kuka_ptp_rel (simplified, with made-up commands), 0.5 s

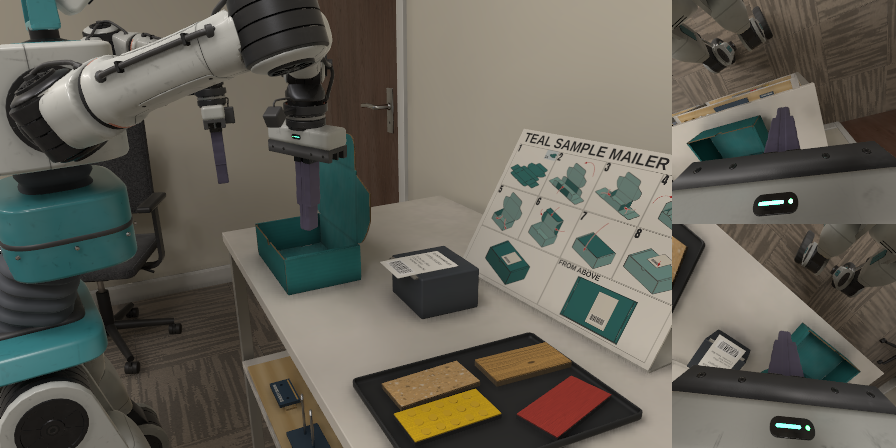R joints 118 52 -117 118 106 -75 41, 395 -207 162, 0 8 -100, -34 94 7, 0. L joints 116 52 -114 118 104 -76 42, 396 204 160, 0 -7 -100, 34 94 -6, 0. Torso joints 360. Base. Camera -22 -996 462, 48 81 -33, 85 -53 -5

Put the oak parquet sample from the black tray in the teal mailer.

R: PTP_REL {A1 -0.26, A2 -0.07, A3 0.07, A4 -0.31, A5 0.05, A6 0.10, A7 -0.74}
L: PTP_REL {A1 -0.07, A2 0.11, A3 -0.03, A4 -0.19, A5 -0.02, A6 -0.09, A7 -0.28}
SET_base({forward 4.0, left 0.0, turn_left -1.30})
